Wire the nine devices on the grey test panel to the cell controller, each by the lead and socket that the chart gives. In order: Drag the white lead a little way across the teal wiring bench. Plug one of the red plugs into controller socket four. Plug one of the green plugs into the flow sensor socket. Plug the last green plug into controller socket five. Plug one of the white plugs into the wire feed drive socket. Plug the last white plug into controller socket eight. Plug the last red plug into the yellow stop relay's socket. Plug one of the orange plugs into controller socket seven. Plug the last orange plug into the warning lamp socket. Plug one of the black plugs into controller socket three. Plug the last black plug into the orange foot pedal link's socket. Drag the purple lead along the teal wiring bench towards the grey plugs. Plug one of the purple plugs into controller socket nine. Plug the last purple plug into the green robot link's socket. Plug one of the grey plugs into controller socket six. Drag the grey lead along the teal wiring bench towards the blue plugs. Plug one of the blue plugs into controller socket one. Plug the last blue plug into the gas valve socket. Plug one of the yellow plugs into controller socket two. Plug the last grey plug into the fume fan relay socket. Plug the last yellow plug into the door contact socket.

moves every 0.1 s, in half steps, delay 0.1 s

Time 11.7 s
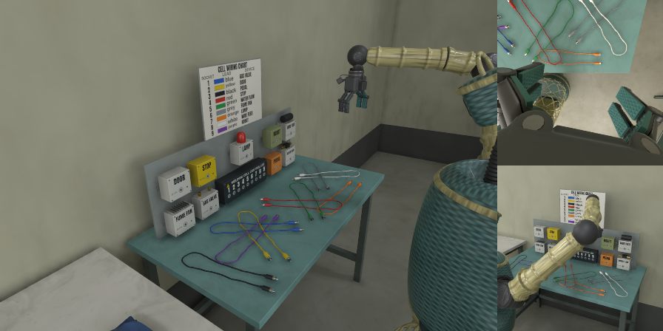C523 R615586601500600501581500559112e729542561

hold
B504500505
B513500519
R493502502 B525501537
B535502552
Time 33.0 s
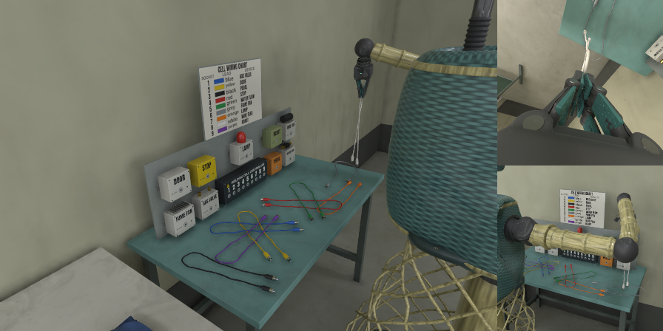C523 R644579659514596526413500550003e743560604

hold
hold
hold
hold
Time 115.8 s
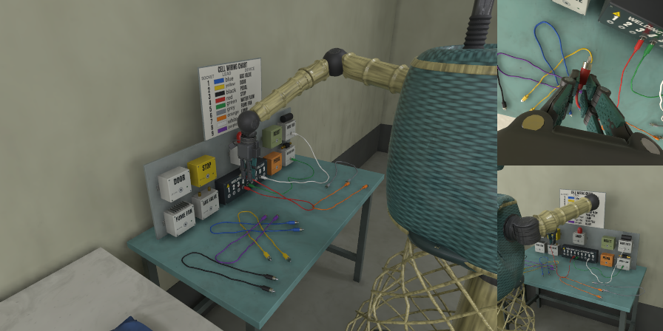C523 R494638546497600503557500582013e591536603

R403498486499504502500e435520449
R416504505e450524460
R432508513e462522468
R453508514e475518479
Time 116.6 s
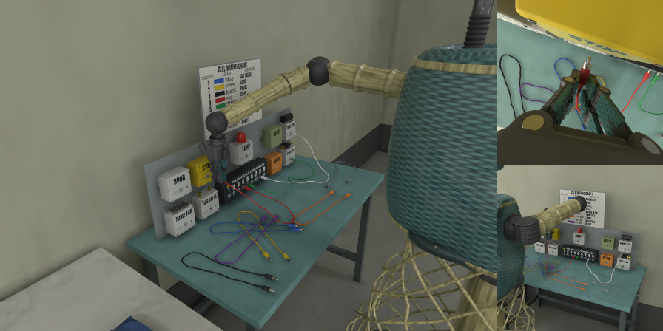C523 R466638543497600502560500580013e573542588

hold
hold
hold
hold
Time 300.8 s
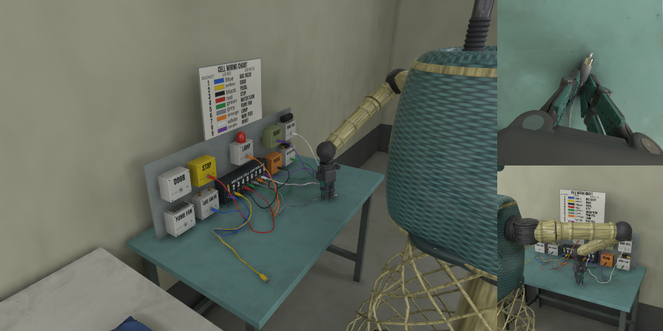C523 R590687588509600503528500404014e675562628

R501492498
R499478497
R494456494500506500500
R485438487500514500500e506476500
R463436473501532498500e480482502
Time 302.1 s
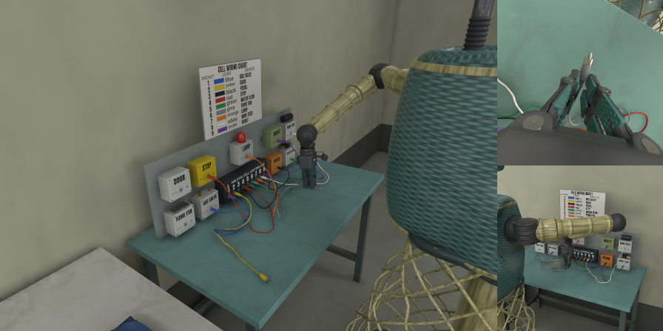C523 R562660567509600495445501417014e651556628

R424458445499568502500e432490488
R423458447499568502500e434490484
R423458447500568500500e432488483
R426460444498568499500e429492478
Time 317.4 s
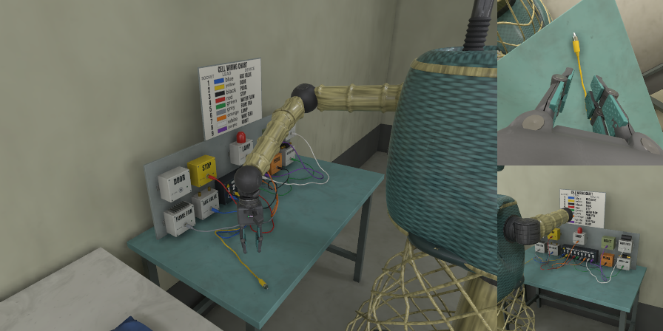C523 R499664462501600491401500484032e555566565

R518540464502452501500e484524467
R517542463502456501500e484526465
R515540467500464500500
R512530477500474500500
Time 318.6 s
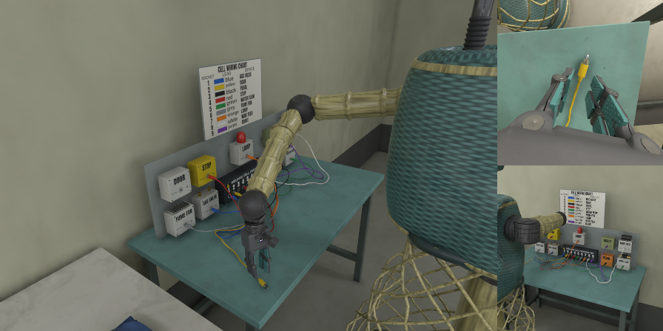C523 R503679452504600493415500448032e551574555

R500544500e503534492
R500530500
R500514500
hold
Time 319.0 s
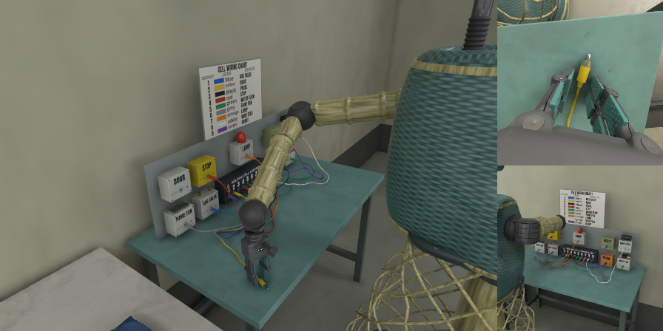C523 R503687452504600493414500448032e551580554

R502506501500500500490
R502506501500500500490
R500506500500500500490
R500506500498500499490
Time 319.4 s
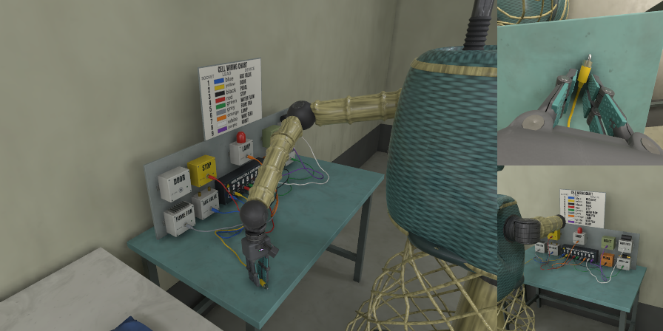C523 R503687452503600494414500448021e551579554

R500506500498500499490
R500506500498500499493
R500506500500500500493
R498506499500500500493
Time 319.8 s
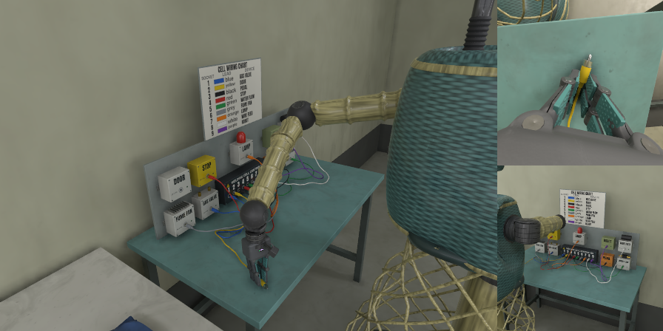C523 R504687452503600493414500448014e551580554

hold
hold
R500494500
R498480499498502499500
R497454501500506500500e502476513
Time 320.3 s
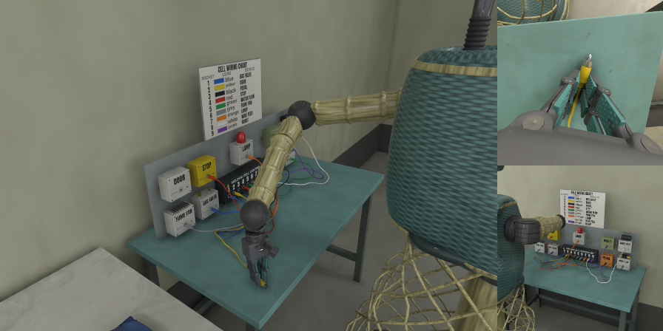C523 R504687452504600494414500448014e551579554

R496434507500514500500e502464518
R487426515500534500500e505460523
R478428522501552498500e510466527
R474434527501564498500e512470527
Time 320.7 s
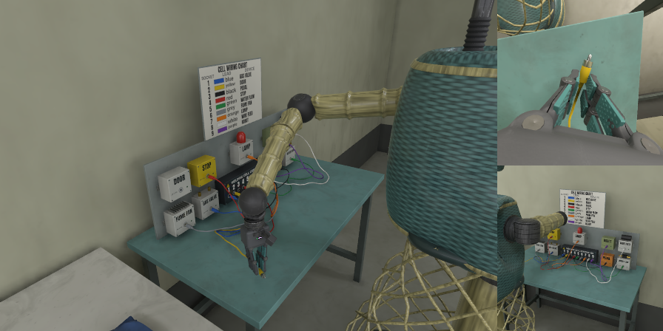C523 R502674454502600493408499460014e552572558

R471440530500568500500e512466527
R471442528500568500500e511468525
R473442529500568500500e508464520
R471442530500568500500e510466520
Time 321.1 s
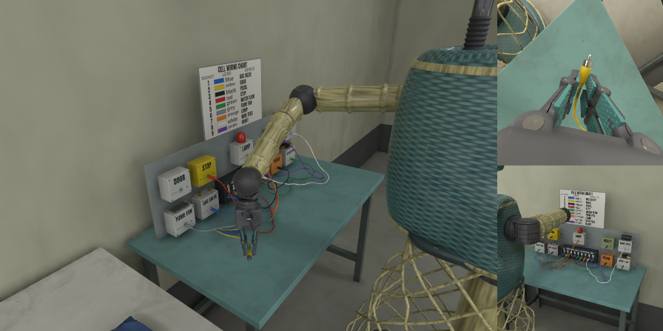C523 R496661460499600492400499509014e554565564

R470446532501568498500e511470518
R467450535501568498500e511470518
R464458537500568500500e508474515
R464464538500568500500e507476511
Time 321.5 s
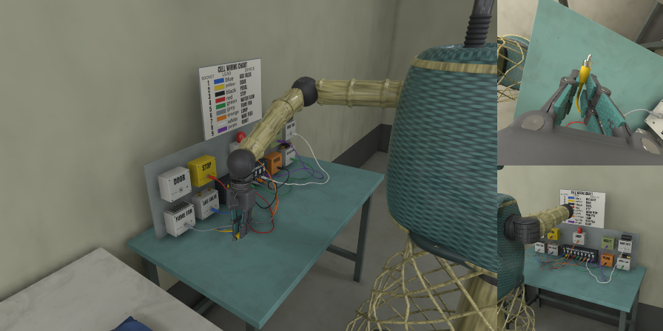C523 R489648468495600494421500562014e557557568

R460462544500568500500e506470508
R459472545500566500500e506482508
R457476547502568501500e504486506
R454480550502568501500e500490500
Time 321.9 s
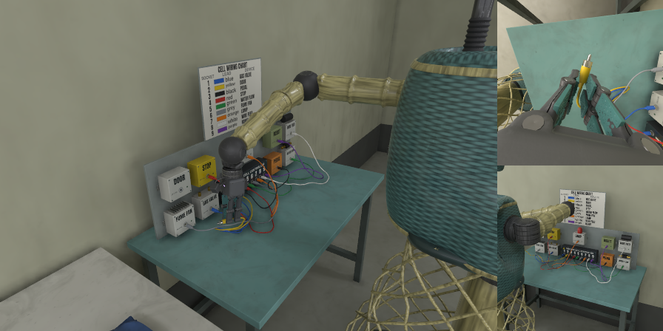C523 R481641476493600496456500590014e558553570

R454484550502568501500e500490500
R451484551500568500500e499488497
R451486551500568500500e497488495
R451488553500566500500e497494495
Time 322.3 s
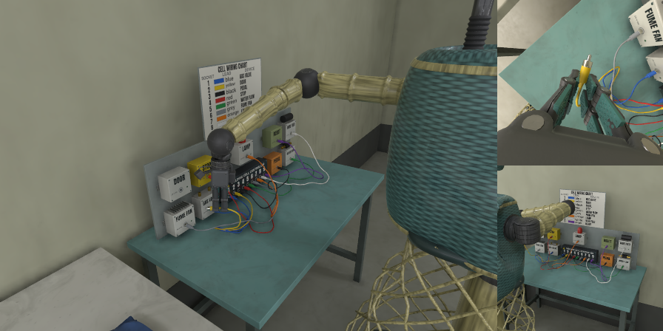C523 R471637487492600500506500600014e558551570

R447488556502564501500e496494492
R438494564502554501500e490506486
R428500571502542501500e491512484
R432510566501524503500e486516480
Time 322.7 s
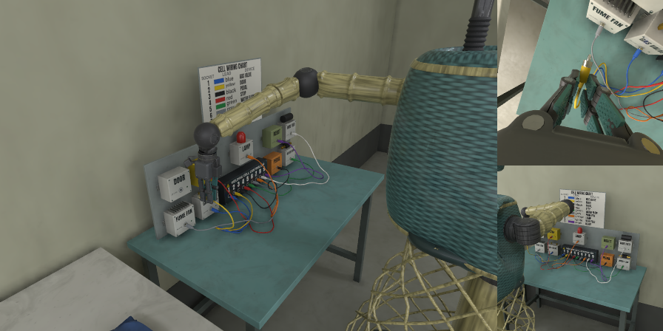C523 R459635500493600504550500587014e557551568

R442512552501510503500e487516481
R461508535e492514487
R476504521
R489502509
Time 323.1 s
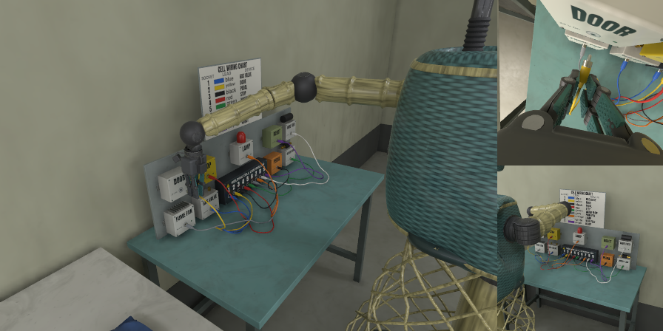C523 R447637511494600505560500580014e554554564

hold
hold
hold
R494500500
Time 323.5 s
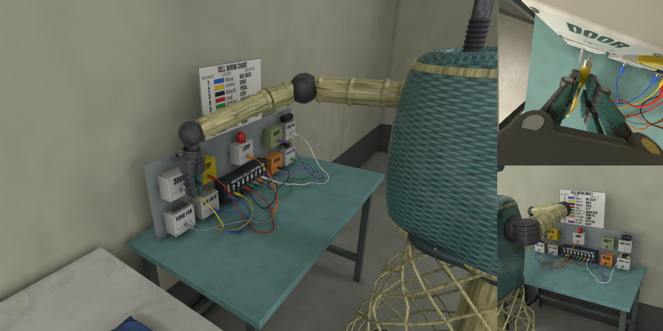C523 R445637512493600505560500580014e554555563

R485502501500502500500
R482502504
R482502509
R486500510
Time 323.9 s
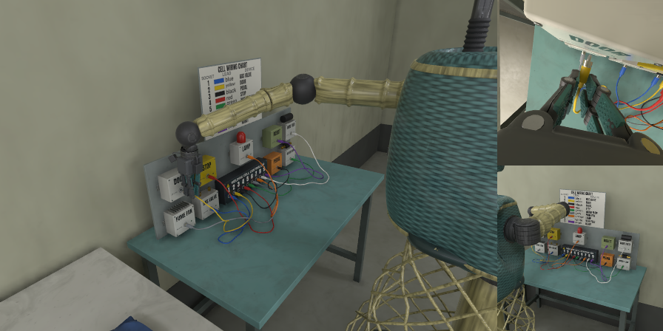C523 R443637513493600505561500580014e553555561

R489500509
R486500510
R485500512
hold
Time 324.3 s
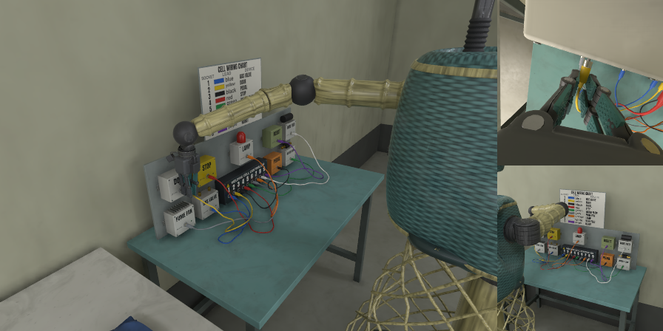C523 R440637514494600505561500580014e552556559

hold
R499500502
R503500499
R503500497
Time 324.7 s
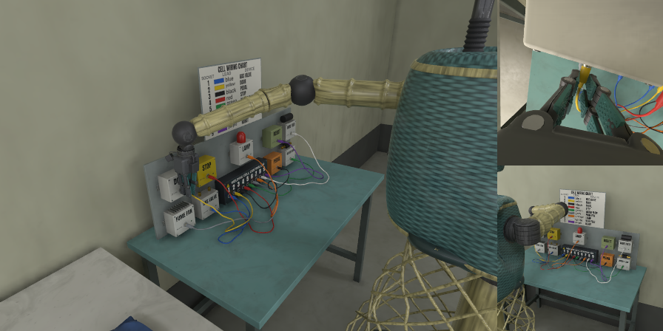C523 R440637515493600505560500580014e552556559

hold
hold
R503500499500500500510
R504500499500500500509
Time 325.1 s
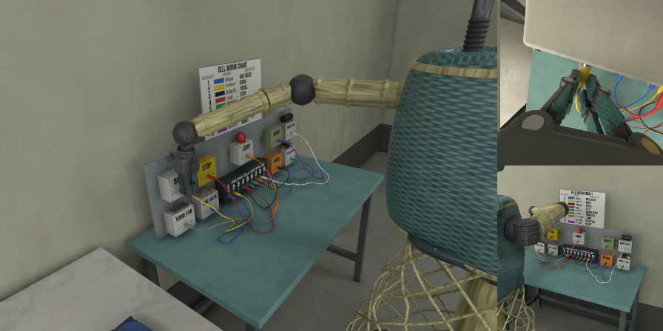C523 R440638515493600505560500580014e552556560

hold
R501498498
Re498508499
hold
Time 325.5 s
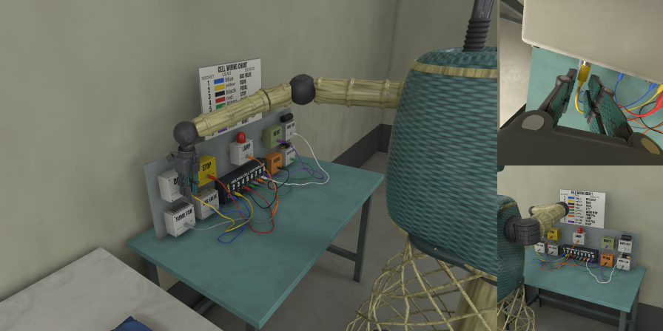C523 R440637515493600505560500580023e552556560

hold
hold
hold
R501490498
R503480499500500500503
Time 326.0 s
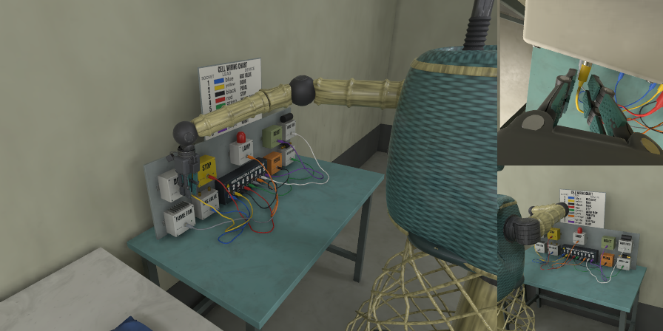C523 R440637515493600505560500580023e552556560

R511462497
R527454496500500500511
R559464494e531470551
R592482495498500499513e547474573
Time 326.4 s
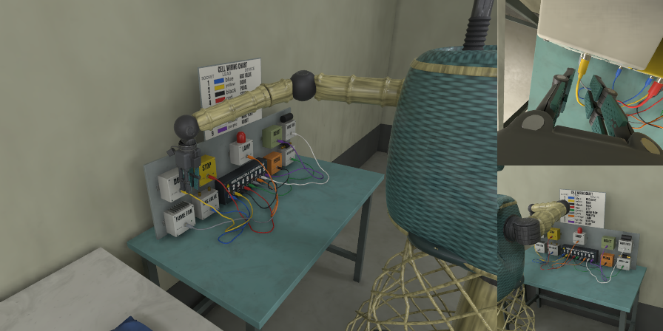C523 R443631514493600505560500580035e554551563

R615494496e555474580
R621494497499500497515e559478577
R625496493e559480570
R625498493497500495516e559478564
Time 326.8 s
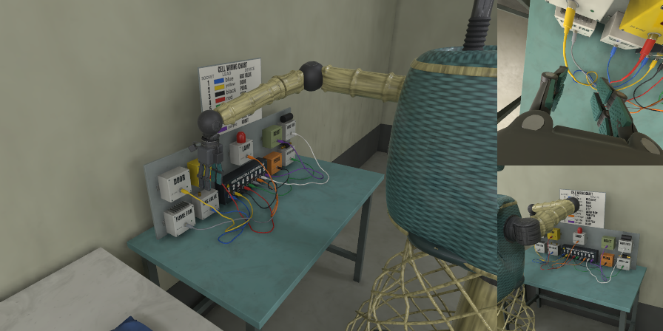C523 R468628513492600505560501580062e568544583

R625498493496502492500e558484560
R625498493496502492516e557488555
R625498493496500492500e558492553
R625498493496500492516e557490549
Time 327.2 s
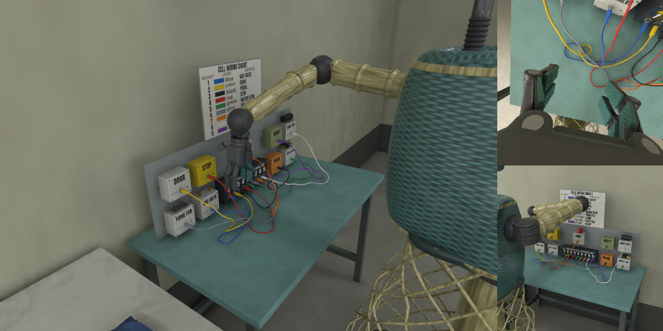C523 R492627512494600504561501579086e578541592

R618498495496500492500e555490544
R609498495496500492510e551494538
R592498495e542498531
R571500496497500495503
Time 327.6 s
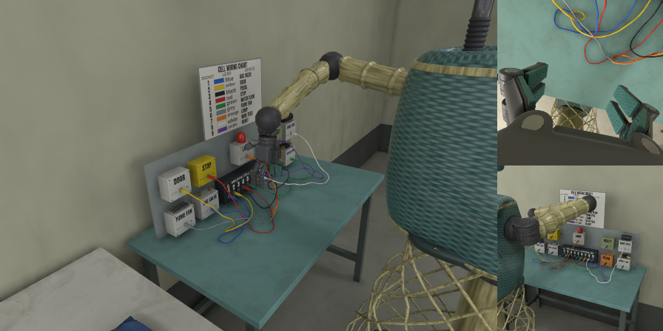C523 R517627511497600501561501579109e590539602

R547500497
R528500497
R513500498
hold
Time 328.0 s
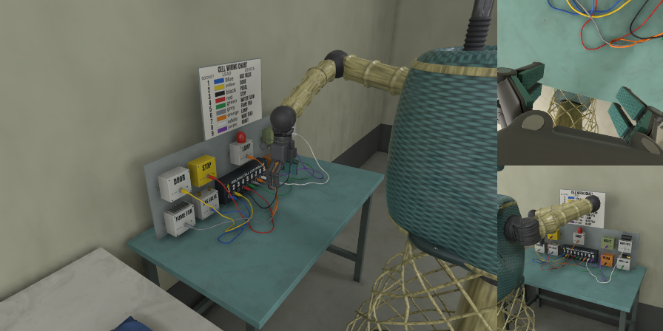C523 R528627510499600500561500579112e595538606

hold
hold
hold
hold
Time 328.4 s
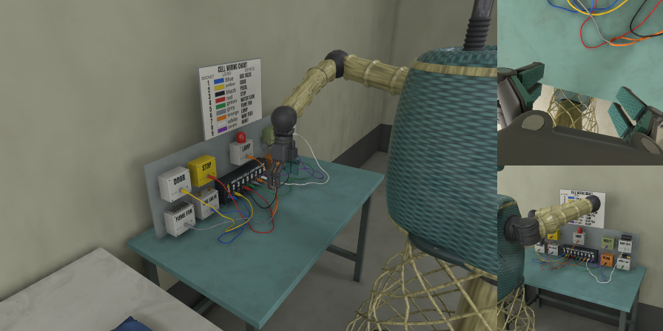C523 R529627510500600500561500579112e595538606

hold
hold
hold
hold
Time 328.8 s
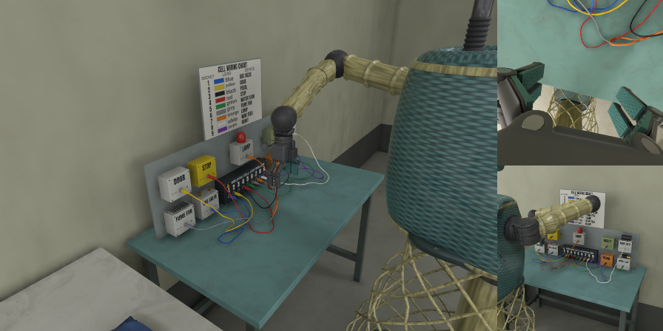C523 R529627510500600500561500579112e595538606

hold
hold
hold
hold
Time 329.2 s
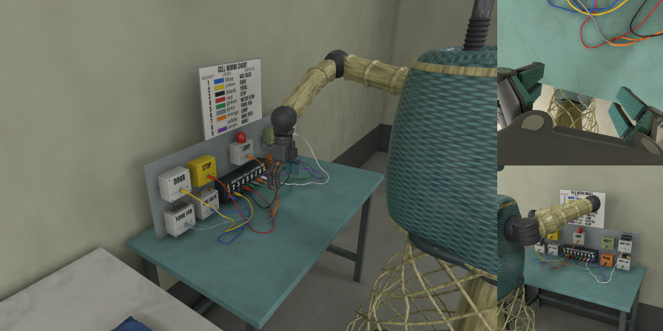C523 R529627510500600500561500579112e595538606

done
